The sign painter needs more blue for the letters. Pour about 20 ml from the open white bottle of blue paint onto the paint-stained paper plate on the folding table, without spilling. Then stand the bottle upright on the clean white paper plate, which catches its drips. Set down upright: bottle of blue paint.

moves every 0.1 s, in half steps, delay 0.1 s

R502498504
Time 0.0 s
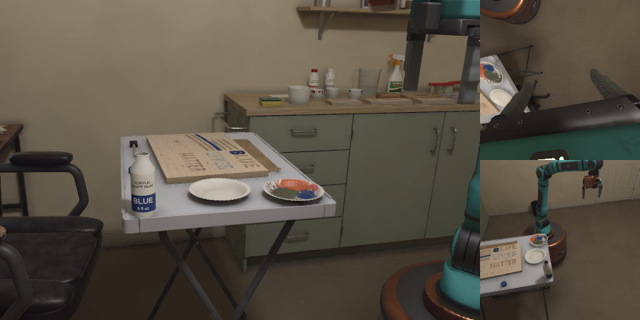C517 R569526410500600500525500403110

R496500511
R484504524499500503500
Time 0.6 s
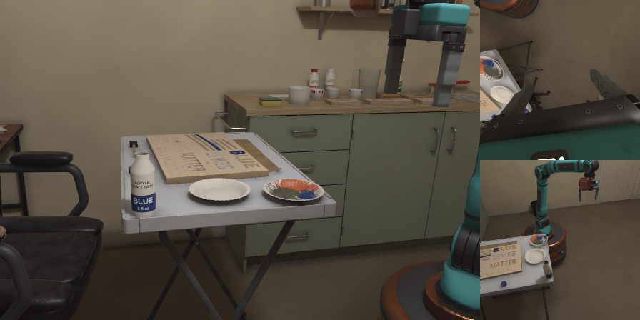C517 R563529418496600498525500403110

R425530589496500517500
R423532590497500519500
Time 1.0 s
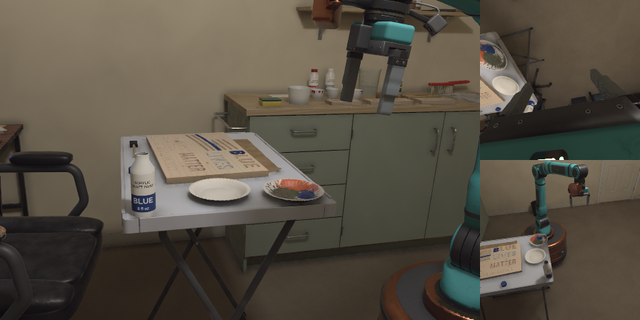C517 R548535433486599496525500403110

R420536587495500519500
R420536587495500519500
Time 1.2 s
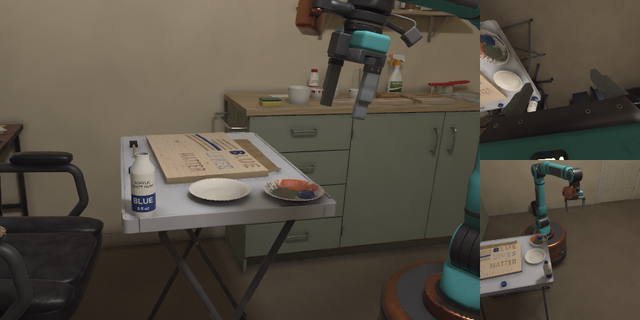C517 R541538441481598495524500403110

R420538587496500521500
R418538583496500521500
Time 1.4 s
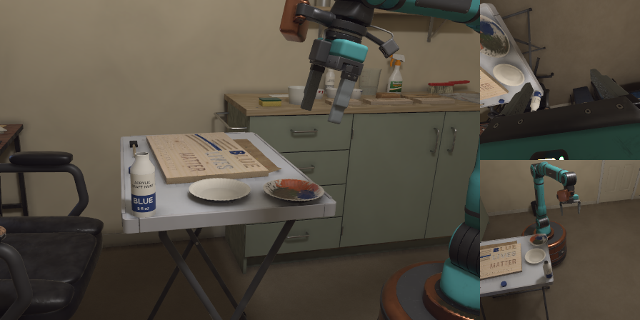C517 R533542449475597493525500403110

R417540581496500521500
R416542579496502521500
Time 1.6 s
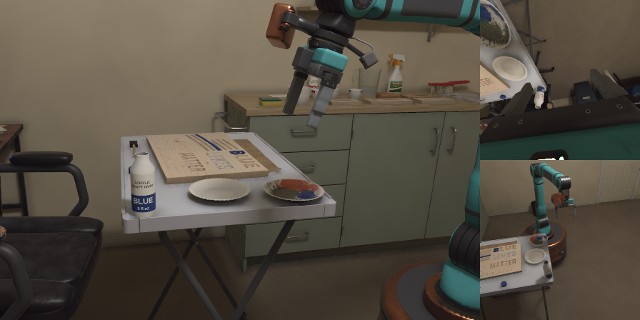C517 R526546456469595492525500403110

R415542576495502524500
R414544574496500526500
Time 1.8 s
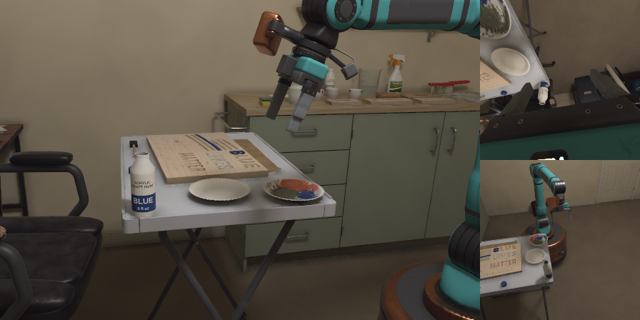C517 R518550464463592491524500403110

R413546570494500527500
R411548566494500527500
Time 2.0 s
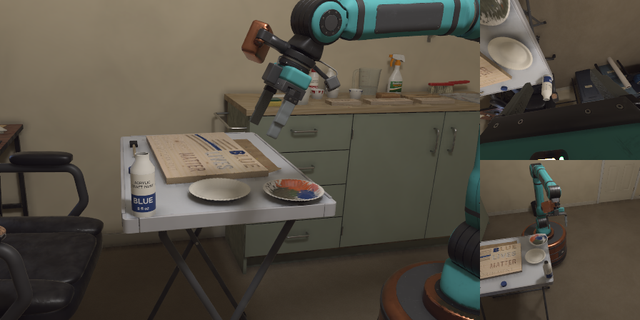C517 R509554470456589489524500403110

R409552561493502529500
R407554557494502531500
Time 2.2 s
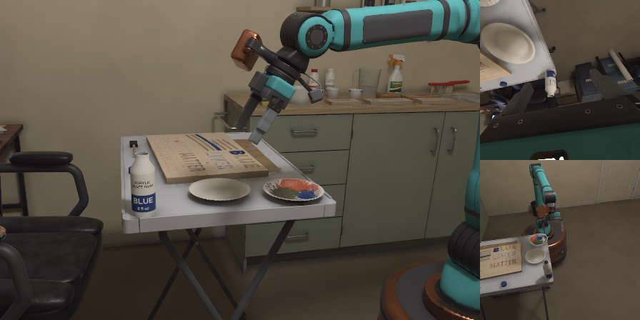C517 R501559476449585487524500403110

R406558549493502534500
R404560541493500535500
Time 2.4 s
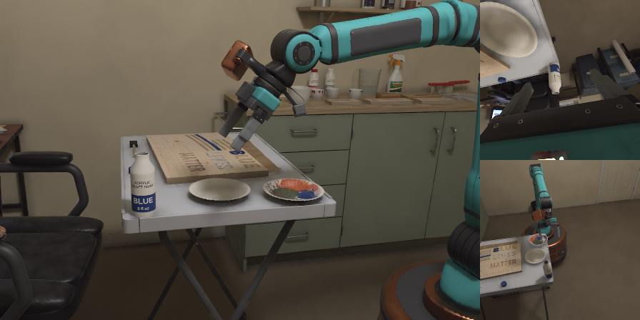C517 R492565481441579485524500403110

R410560530493500534500
R420556517492502532500
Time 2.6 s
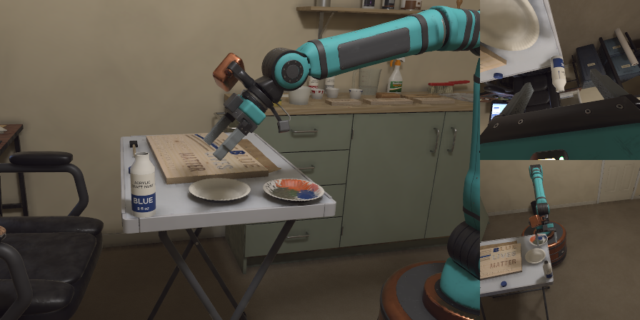C517 R483570485432572483524500403110

R440544506493502529500
R456534499494500522500
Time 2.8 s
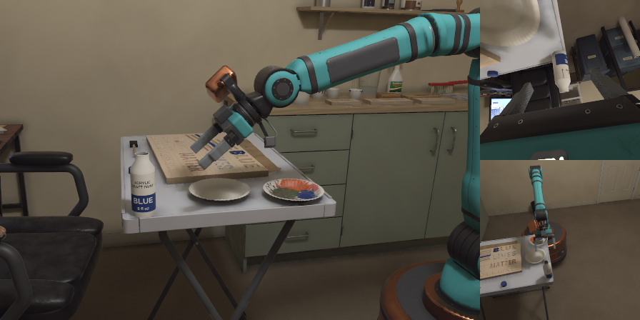C517 R476576486426565482523500403110

R475518498497500514500
R488508498499500507500
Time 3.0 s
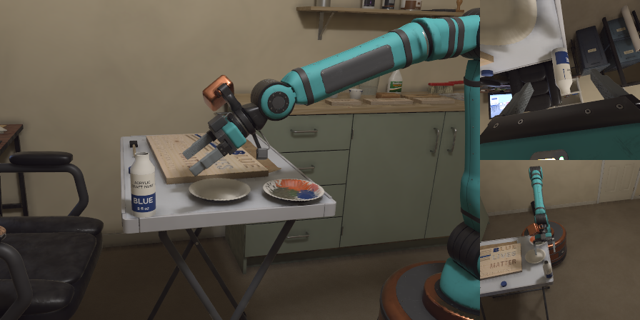C517 R472579486422559481524500403110

hold
hold
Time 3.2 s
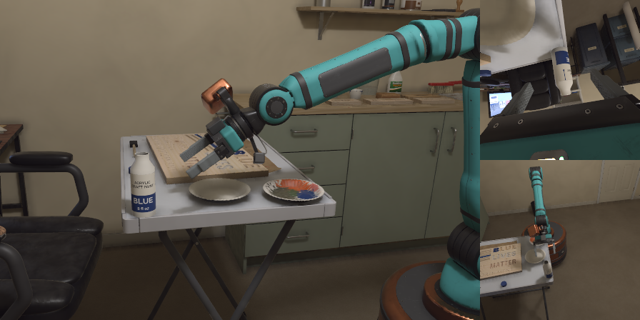C517 R471579486421558481523500403110

hold
R500498500
R497500499
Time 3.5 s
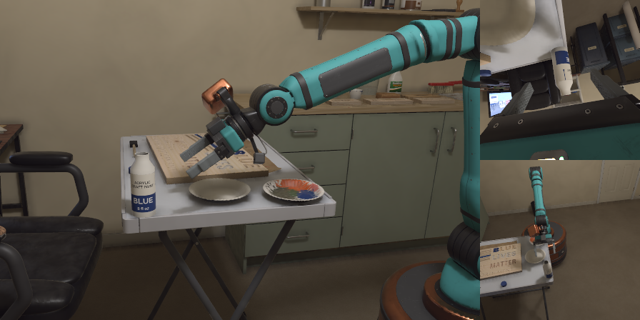C517 R471579486421558481523500403110

R485508496
R468518492
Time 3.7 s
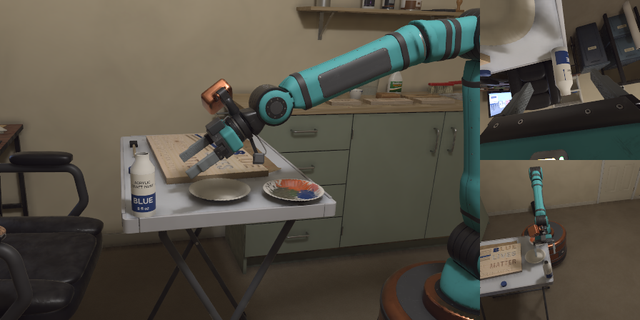C517 R471580486421558481523500403110

R444530487
R426536484
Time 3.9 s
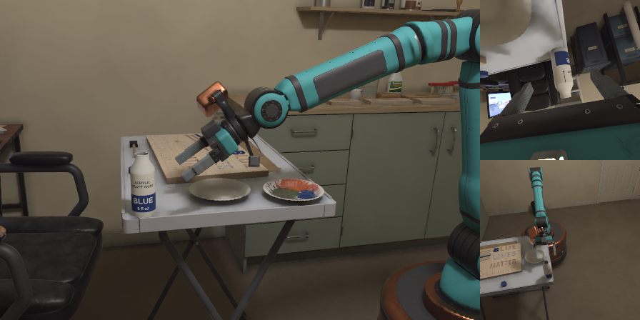C517 R467582485421558481523500403110

R413534481
R413528481
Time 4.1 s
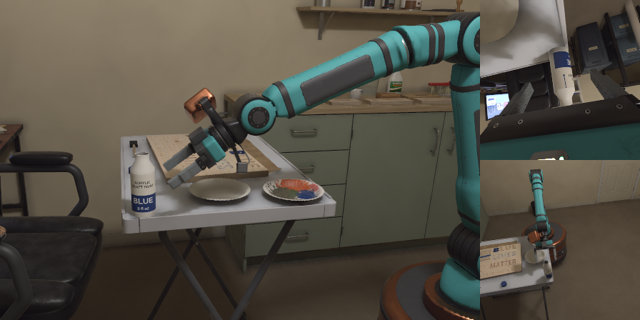C517 R459586483421558481523500403110

R428518483
R442512488
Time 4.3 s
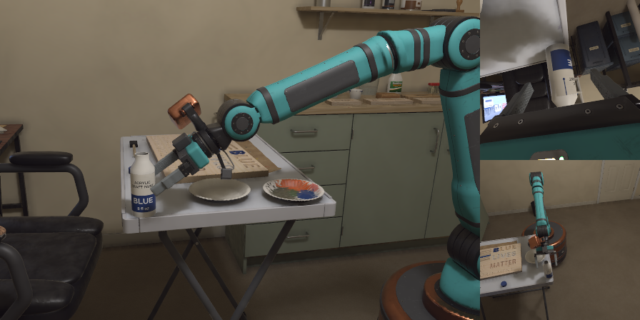C517 R451589481421558481523500403110

R461506491
R473502494
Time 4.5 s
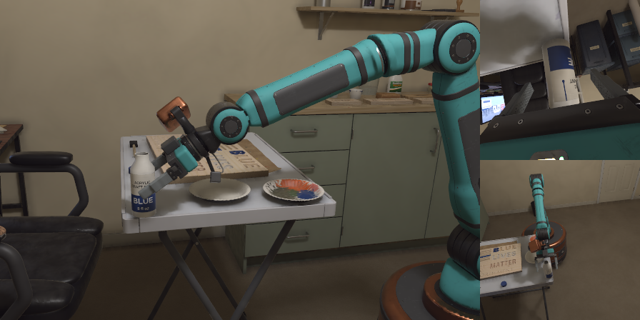C517 R446590480421558481523500403110

R488498497
R496496500
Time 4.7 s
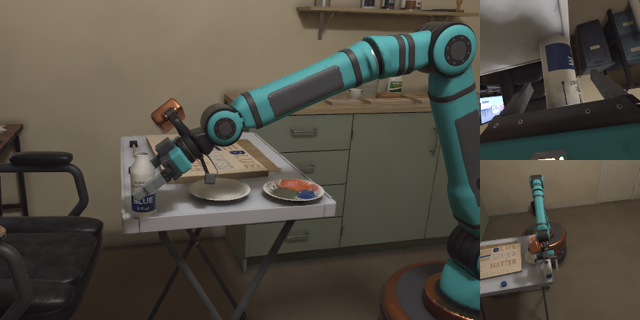C517 R444590479421558481523500403110

hold
hold
hold
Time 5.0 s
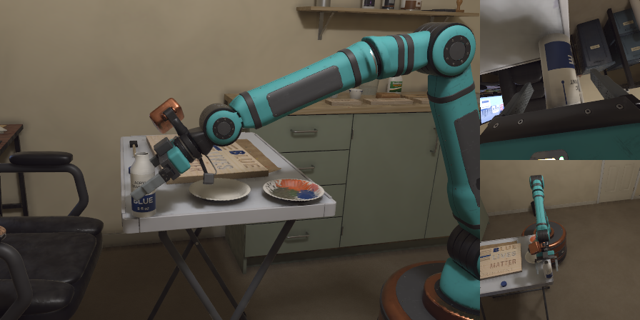C517 R443590479421558481523500403110

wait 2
R504496500
R504494500
hold
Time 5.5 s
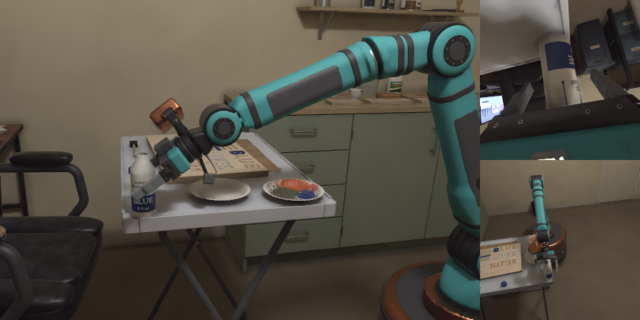C517 R443590479421558481523500403110

hold
hold
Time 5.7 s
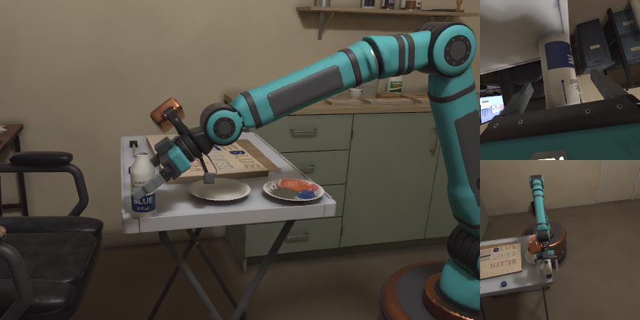C517 R444590479421558481523500403110

R503498501500500500460
R503498501500500500460
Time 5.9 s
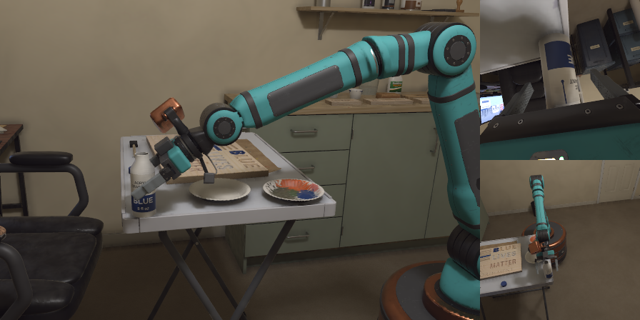C517 R444590479421558481523500403108

R503496501500500500460
R500496500500500500471
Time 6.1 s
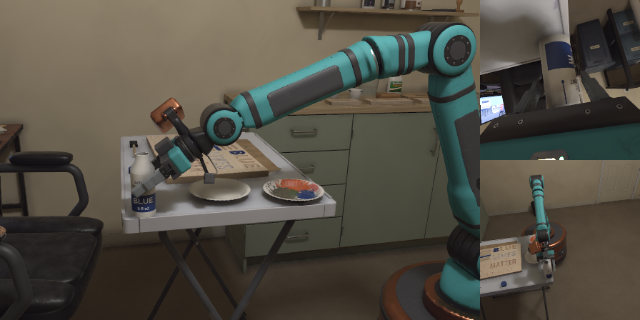C517 R444590479421558481523500403065

hold
hold
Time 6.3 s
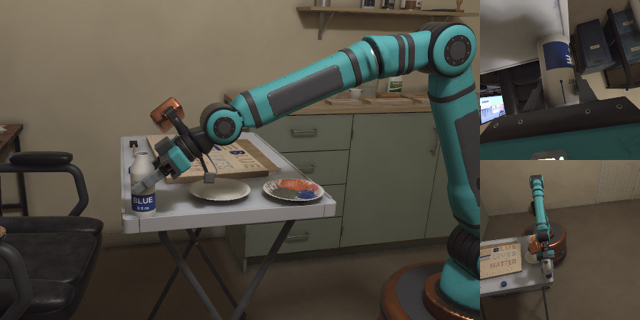C517 R444590479421558481523500403052

R503496501
R503484501500502500493
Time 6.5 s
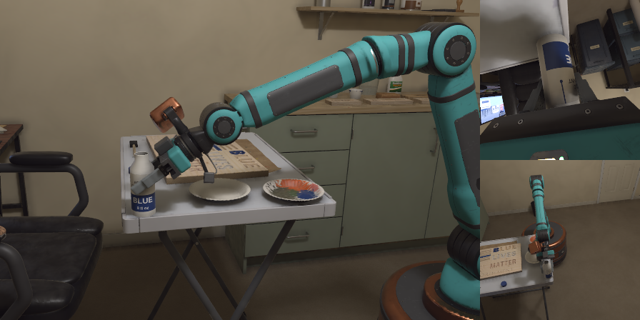C517 R443590479421558481523500403052

R506470499497504497500
R514458496492510492500
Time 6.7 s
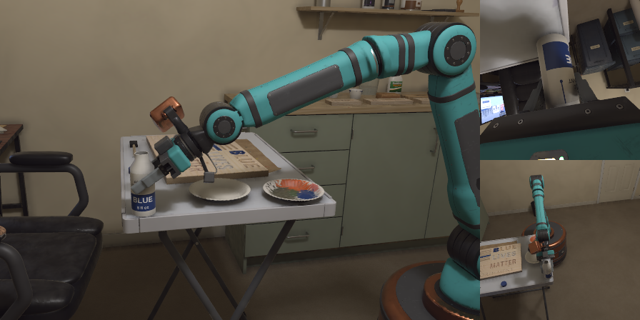C517 R443589479421558481523500403052

R525456498490516487500
R545458503486524482500
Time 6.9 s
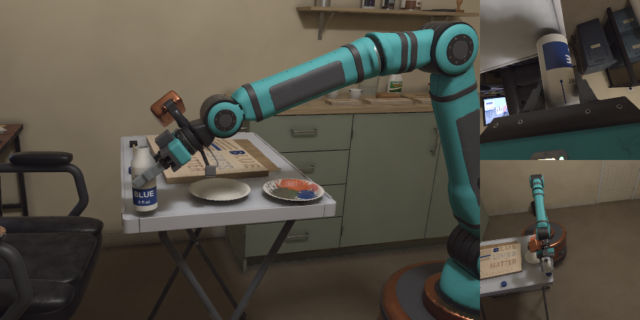C517 R445585479422560482519496402052

R562466508483530481500
R577474513481534482500
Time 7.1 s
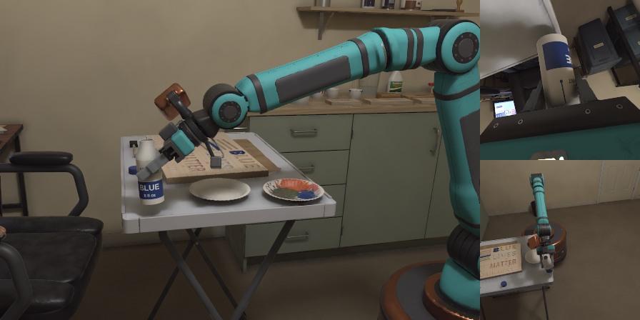C517 R449582479424564485511490401052

R584480514481534482500
R588484517482534484500
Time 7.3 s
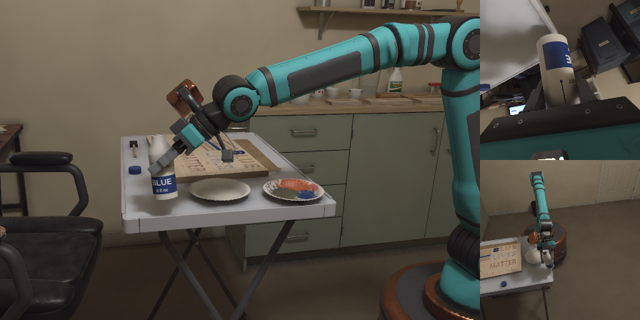C517 R456580481427567490499484401052

R590488518482534484500
R590490518481536486500
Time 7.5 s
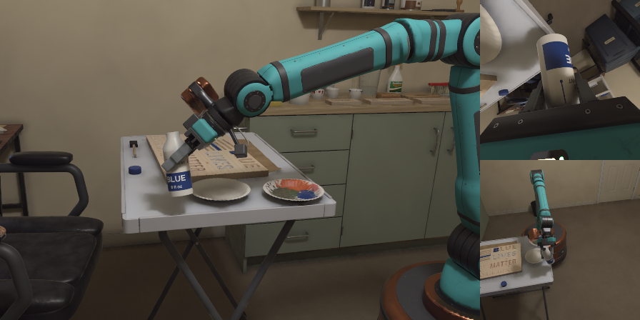C517 R464579482429570493488479403052

R590492518481536486500
R589494520480536489500
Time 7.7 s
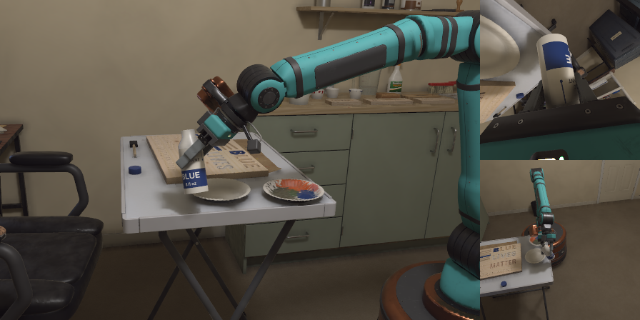C517 R473578484432573497476473407052

R589496520480536489500
R587500521478536490500
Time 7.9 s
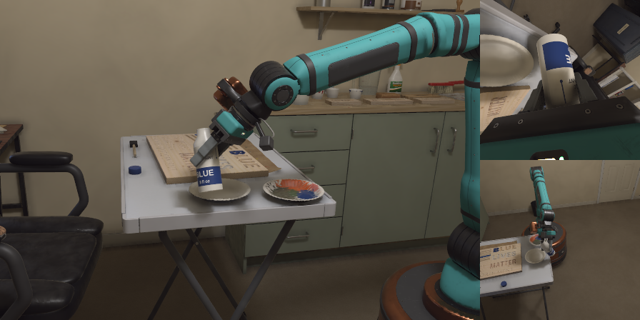C517 R481578486434575500464469412052

R585500520479536492500
R583502521480536493500
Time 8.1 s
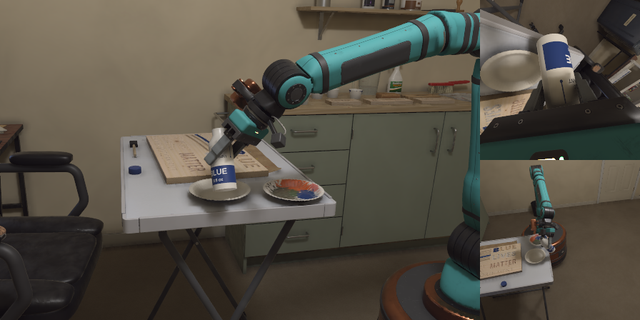C517 R489578488437577502453464419052

R581502522480536493500
R579506523479536496500
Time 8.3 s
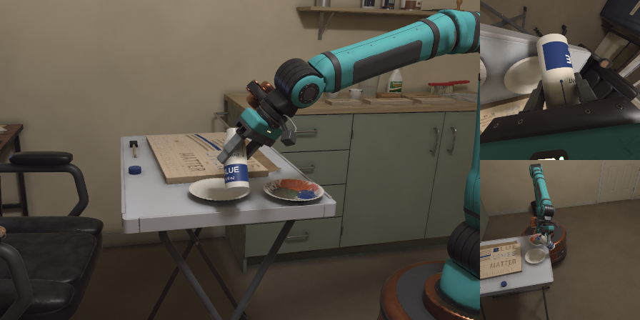C517 R496578490438579505443460428052

R575506522479536496500
R570508522480536498500
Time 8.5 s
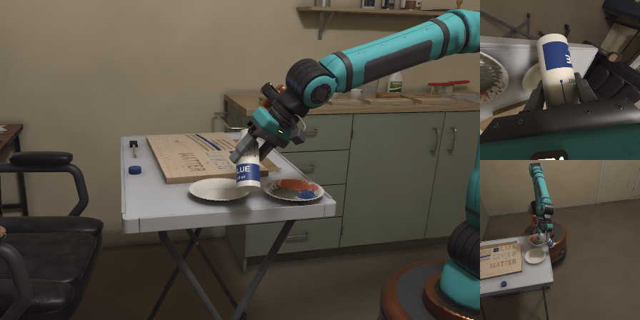C517 R503579492440580506435456438052

R567510524478536499500
R562512523478536501500
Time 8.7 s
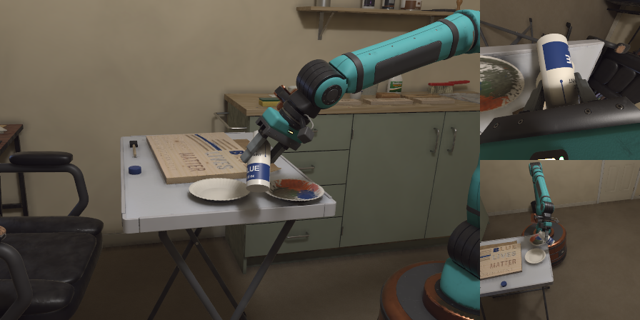C517 R510580494441580508428452449052

R558512523477536503500
R551512522478534505500
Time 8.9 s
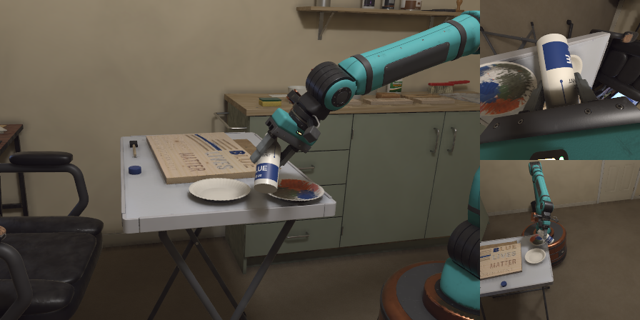C517 R515582496442581509423449462052

R546514522478534505500
R539514520476534506500
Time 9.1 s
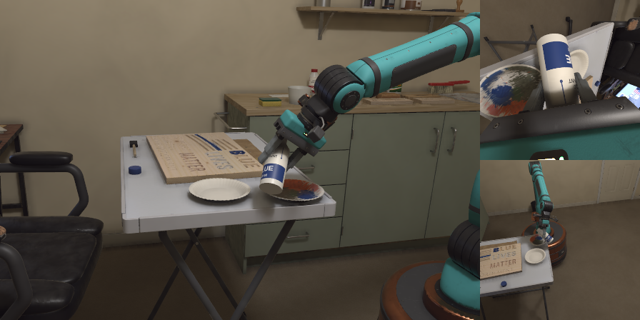C517 R520583498441580509421445474052

R530514520475534508500
R520514515476532510500
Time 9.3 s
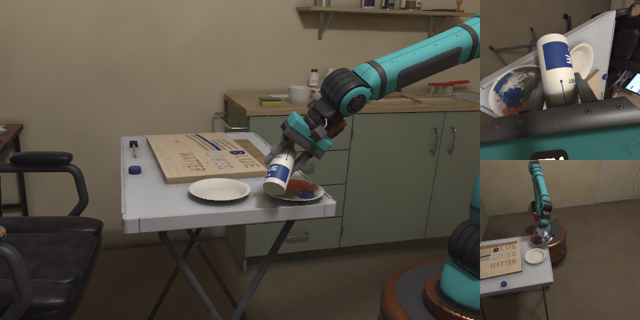C517 R523585500441580510420442488052

R510514513477532512500
R498514510476530515500
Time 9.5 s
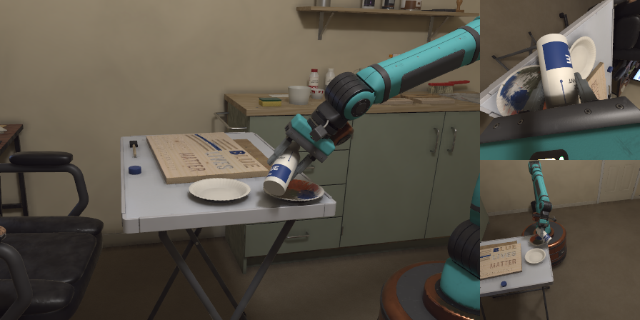C517 R525586502439579510421439501052

R492514506474526515500
R492512501475516517500
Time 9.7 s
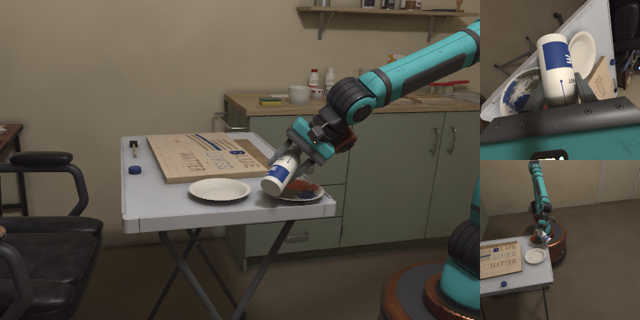C517 R524588503436576510425435514052

R496510500477508517500
R499504498480502515500
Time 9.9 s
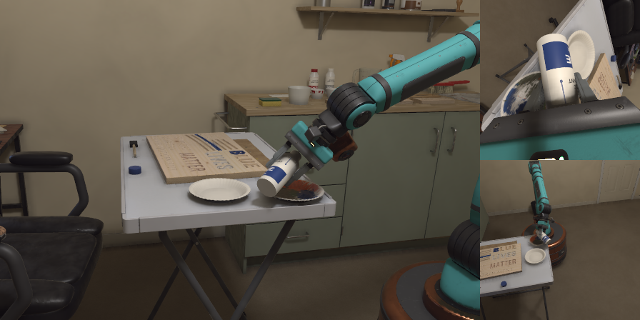C517 R523589503433574507429433523052

R499500498485500511500
hold
